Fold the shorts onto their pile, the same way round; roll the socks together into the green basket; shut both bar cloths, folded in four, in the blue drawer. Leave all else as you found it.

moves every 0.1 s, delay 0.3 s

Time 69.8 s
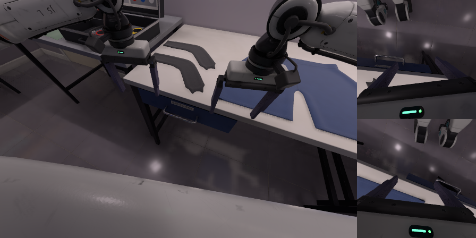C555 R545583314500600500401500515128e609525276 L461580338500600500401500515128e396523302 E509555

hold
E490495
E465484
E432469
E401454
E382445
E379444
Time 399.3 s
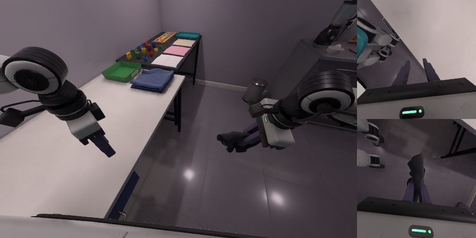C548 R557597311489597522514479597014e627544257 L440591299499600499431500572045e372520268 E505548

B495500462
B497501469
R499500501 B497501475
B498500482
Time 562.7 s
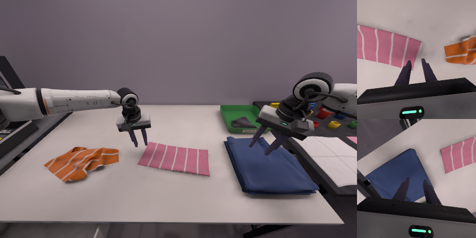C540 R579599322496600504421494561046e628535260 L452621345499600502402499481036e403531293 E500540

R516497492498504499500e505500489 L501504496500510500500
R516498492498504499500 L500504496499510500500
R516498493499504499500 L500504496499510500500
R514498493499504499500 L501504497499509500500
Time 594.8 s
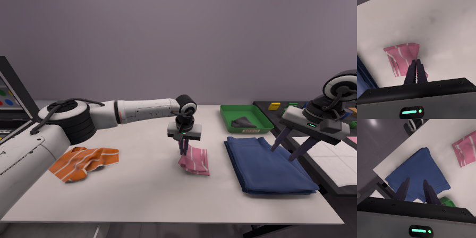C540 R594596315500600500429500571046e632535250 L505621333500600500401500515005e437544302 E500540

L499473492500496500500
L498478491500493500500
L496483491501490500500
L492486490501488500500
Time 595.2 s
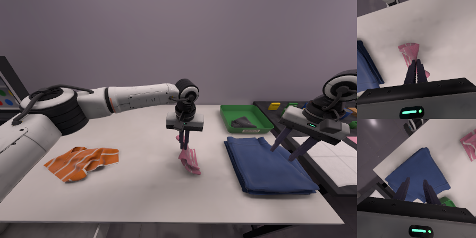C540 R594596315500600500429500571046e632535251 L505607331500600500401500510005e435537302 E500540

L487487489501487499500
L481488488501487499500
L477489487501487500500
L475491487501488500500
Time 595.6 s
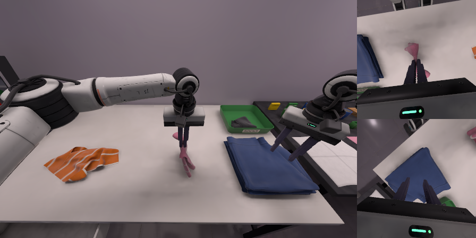C540 R594596315500600500429500571046e632535251 L503598327500600501400500496005e431532301 E500540

L474492487501489500500
L472493487501489500500
L471495487501489500500
L470496487501489500500
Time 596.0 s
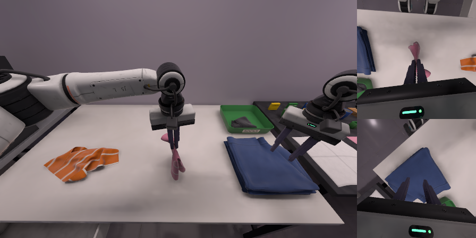C540 R594596315500600500429500571046e632535250 L493593321501600504403502477005e420529299 E500540

L470497487501490500500
L470498487501491500500
L472499488501491500500
L483499493
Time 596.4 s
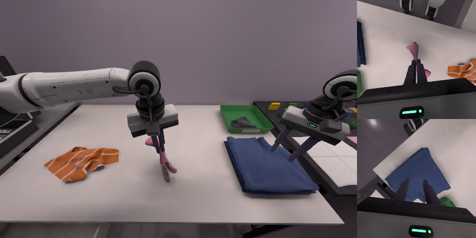C540 R594596315500600500429500571046e632535250 L480591315501600507408503461005e407528294 E500540

hold
L500500500
hold
L500500500500499500500
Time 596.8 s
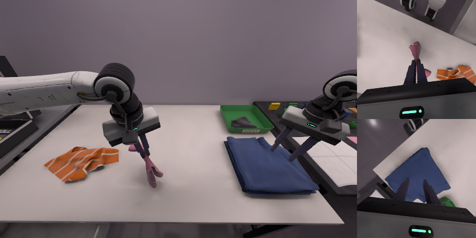C540 R594596315500600500429500571046e633535251 L469590311501600509413505451005e396528288 E500540

hold
hold
hold
hold
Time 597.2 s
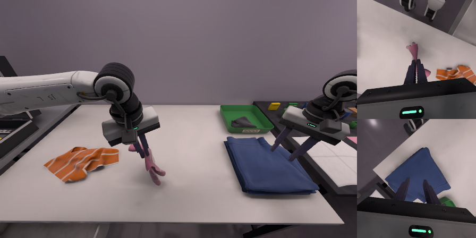C540 R594596315500600500429500571046e633535251 L469590311500600508413504451005e396528288 E500540

hold
hold
hold
hold
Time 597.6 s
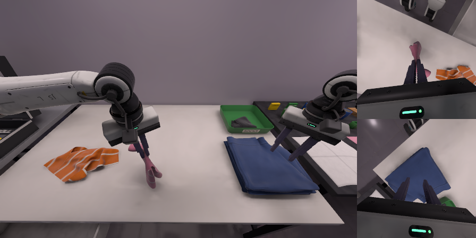C540 R594596315500600500429500571046e632535251 L469590311500600508413504450005e396528288 E500540

hold
hold
hold
hold
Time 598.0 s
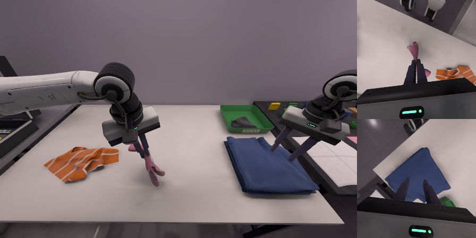C540 R594596315500600500429500571046e632535251 L469590311500600508413504451005e396528288 E500540

hold
hold
hold
hold
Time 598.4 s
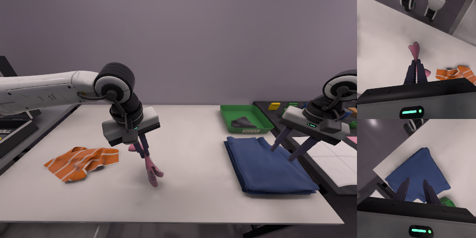C540 R594596315500600500429500571046e632535251 L469590311500600508413504451005e396528288 E500540

hold
hold
hold
hold
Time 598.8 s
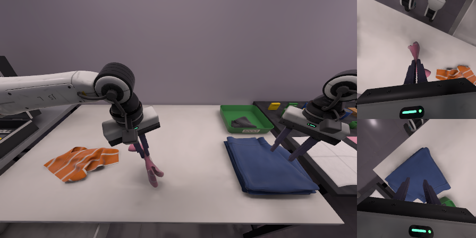C540 R594596315500600500429500571046e632535251 L469590311500600508413504451005e396528288 E500540

hold
hold
L490499496500497500500
L480498491501494499500
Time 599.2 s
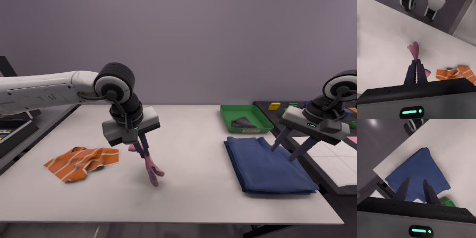C540 R594596315500600500429500571046e632535251 L469590311500600508413504451005e396528288 E500540

L476497489501492499500e477497482
L476497489500492499500
L476498489500492500500
L475498489500492500500
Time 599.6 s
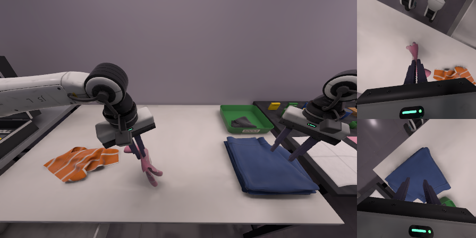C540 R594596315500600500429500571046e632535250 L465590309500600509415505447005e392528285 E500540

L474497489500492499500
L473497489501491499500
L473498489501491500500
L472498488500491500500
